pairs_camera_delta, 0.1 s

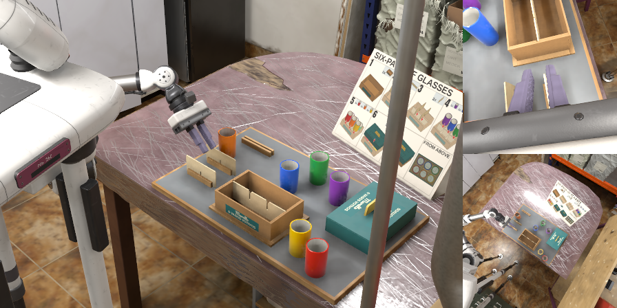R -65 -21 1841, 53 85 -3, -70 41 -58, 18. Base. Camera 1175, -1 -82 -57

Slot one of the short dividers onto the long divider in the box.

position x=-38 y=-18 z=+33 rotation rx=+0.0 ry=-0.1 rz=+0.2
